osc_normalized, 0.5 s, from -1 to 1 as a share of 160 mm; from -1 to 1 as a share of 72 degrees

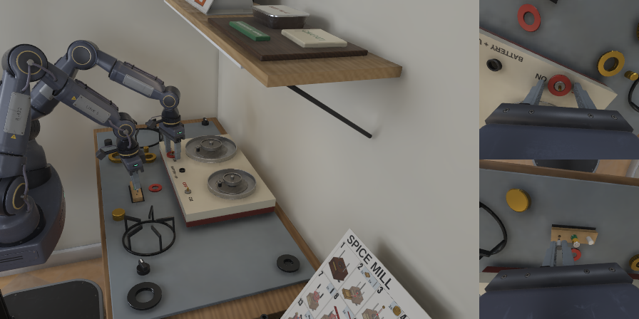R 418 -27 76, 10 2 -99, -18 98 0, 10. L 573 134 91, 0 0 -100, -34 94 0, 60. Base. Camera 348 -1190 827, 31 81 -50, 94 -33 4

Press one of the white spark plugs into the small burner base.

[0.507, -0.189, 0.328, 0.000, 0.000, 0.000, 0.99, -0.005, 0.000, 0.084, 0.000, 0.001, -0.003, -0.09, 0.000, 0.000, 0.000]
